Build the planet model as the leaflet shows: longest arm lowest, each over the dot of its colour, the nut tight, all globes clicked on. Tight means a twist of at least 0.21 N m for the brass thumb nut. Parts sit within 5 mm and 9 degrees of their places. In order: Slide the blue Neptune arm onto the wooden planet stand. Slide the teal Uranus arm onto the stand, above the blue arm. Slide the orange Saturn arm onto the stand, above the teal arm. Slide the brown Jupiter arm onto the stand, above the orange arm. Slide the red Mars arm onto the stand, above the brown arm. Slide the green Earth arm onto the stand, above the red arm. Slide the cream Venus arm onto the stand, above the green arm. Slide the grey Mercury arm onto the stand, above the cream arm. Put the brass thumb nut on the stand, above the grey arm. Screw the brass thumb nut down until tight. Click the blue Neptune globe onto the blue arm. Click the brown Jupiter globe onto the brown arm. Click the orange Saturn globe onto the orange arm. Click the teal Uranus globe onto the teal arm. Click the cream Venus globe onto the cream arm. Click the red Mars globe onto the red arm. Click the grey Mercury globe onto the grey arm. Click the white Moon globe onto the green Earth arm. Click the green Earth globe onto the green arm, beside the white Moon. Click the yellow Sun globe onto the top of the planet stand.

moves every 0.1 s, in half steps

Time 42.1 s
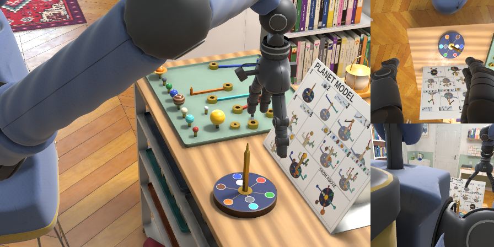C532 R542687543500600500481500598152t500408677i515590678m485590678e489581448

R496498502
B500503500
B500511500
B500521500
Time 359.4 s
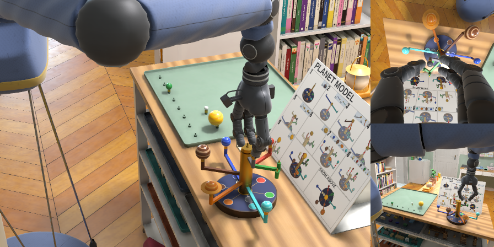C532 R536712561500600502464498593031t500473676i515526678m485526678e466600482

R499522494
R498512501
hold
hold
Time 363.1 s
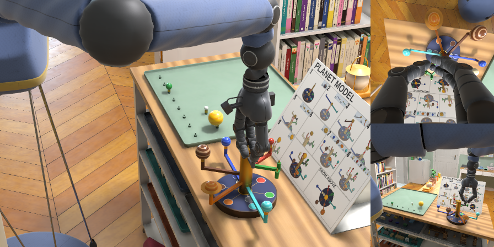C532 R536715560500600500464500593004t500485677i515505676m485516678e467600483

hold
Ri500498499m500490496
Rt500505498i500499500m500495498
Rt500499500i500501500m500500499
Rt500498500i500503501m500502500
Rt500497500i500504501m500503500
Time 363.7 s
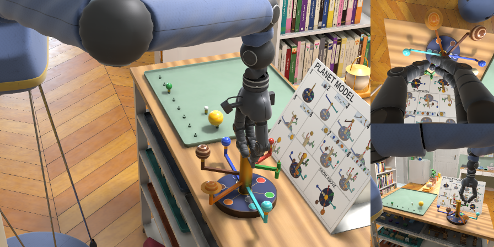C532 R536715560500600500464500593007t500483677i515505676m485518678e467600483

Rt500497499i500505500m500504500
Rt500493500i500513501m500507500
Rt500495500i500513502m500503500
Ri500511502
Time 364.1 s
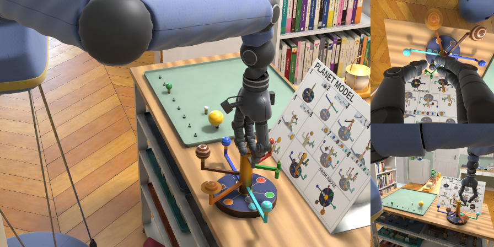C532 R536715560500600500464500593021t500477677i515517677m485523678e467600483

Ri500506501
hold
R499488503
R499474503
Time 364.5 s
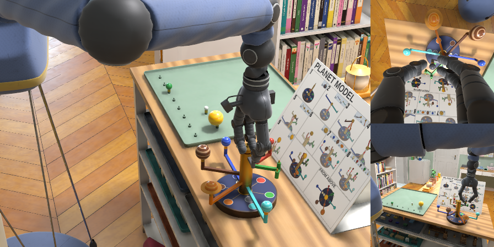C532 R536714560500600500464500593023t500477677i515521678m485522678e467599483

R495462513i500501501
R493454530500498500500e511480513
R488460557498490501500i500501500e528456531
R482478587498480501500e544456545
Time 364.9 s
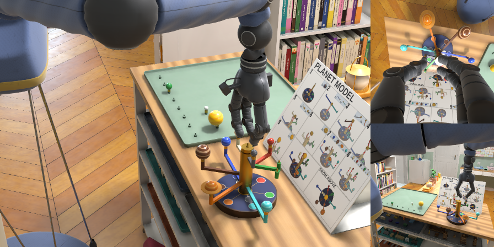C532 R535706568500600499460501591023t500477677i515522678m485522678e469594486

R479494604500470500500e552472552
R477504607501464502500e556484555
R478508604501460502500e558490559
R478510604500460500500e558490563
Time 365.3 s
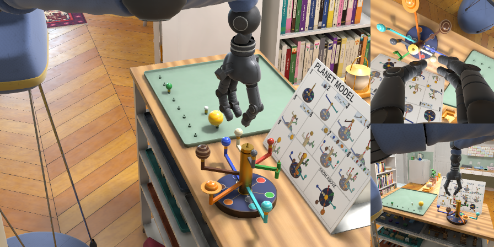C532 R530707591500600499436501577023t500477677i515522678m485522678e482588499

R478510604502460499500e557496566
R477512607503460501500e557498570
R478512606503462501500e555500571
R478512606502460499500e553500577
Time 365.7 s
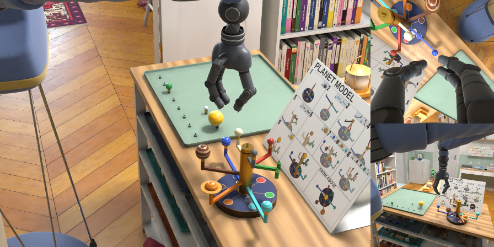C532 R525711614500600499416500555023t500477677i515522678m485522678e495586516

R478510606502460499500e551500582
R478510604500462500500e549500587
R478512604500460500500e548504588
R479512604502460499500e542508586
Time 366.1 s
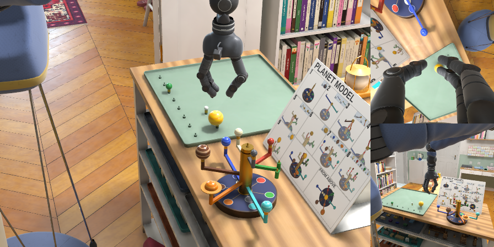C532 R521714636500600499404500527023t500477677i515522678m485522678e506585537

R479512604502462499500e539508588
R478516604503462501500e535508594
R478522604501460502500
R479532599500460500500
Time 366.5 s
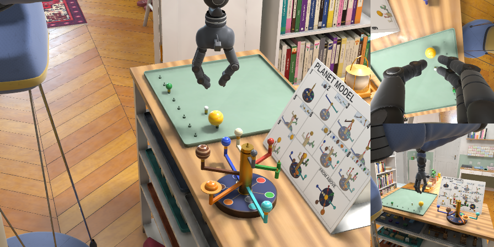C532 R516718659500600499400500498023t500477677i515522678m485522678e514586559

R480546592502460499500e530550583
R482562582502460499500
R485574565502464499500
R490582547502472499500
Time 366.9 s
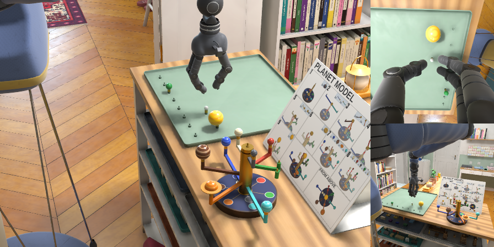C532 R513733675500600499405499470023t500477677i515522678m485522678e520596578

R492576529502482499500
R495556512501492497500
R496534502
R497512499502500499500
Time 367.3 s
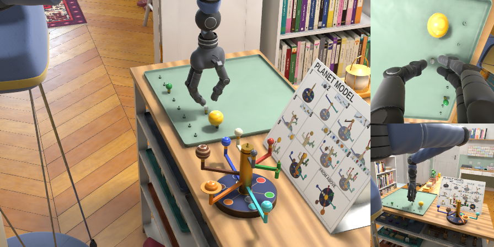C532 R513744677500600499406500465023t500477677i515522678m485522678e522605584

R498500501
hold
hold
R498508501e500504504
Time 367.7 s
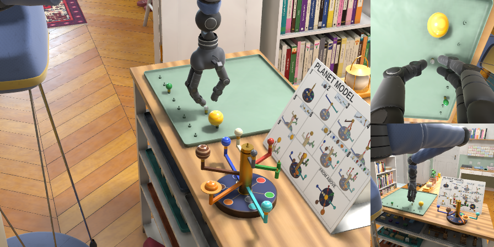C532 R513744677500600500406500465023t500477677i515522678m485522678e522606583

R498518501
R498528501
R498532501
R498528501
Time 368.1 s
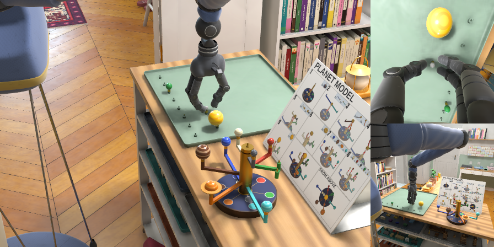C532 R513750677500600500406500465023t500477677i515522678m485522678e522609585

R498518501
R496508502
R496500502
hold
